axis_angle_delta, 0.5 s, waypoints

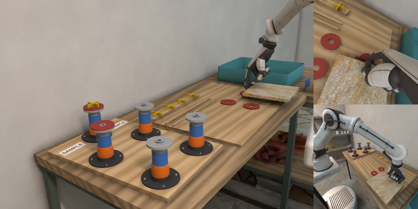R 435 -524 889, -38 21 -90, 84 -32 -43, 0, tips 46 111 134, 41 156 172, 8 57 91, -14 54 84, -31 53 78. Base. Camera 151 1050 1355, 47 -81 -34, -87 -49 -4

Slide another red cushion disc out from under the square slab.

position: 0.0 0.0 -0.6; rotation: -0.77 -0.63 0.02 0.1; thumb: 0.0 0.0 0.0; index: 0.0 0.0 0.0; middle: 0.0 0.0 0.0; ring: 0.0 0.0 0.0; little: 0.0 0.0 0.0
base: 0.0 0.0 0.0
